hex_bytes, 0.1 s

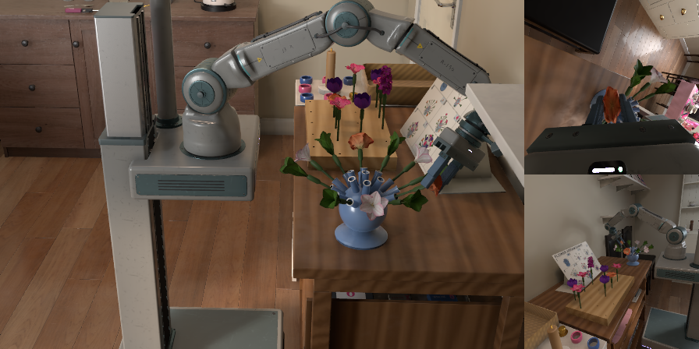R 369 705 1344, -56 81 -17, -71 -58 -39, 27. Base. Camera 889, 0 45 89, 100 0 0

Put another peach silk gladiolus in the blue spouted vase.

7E880581A800800800D61800800800
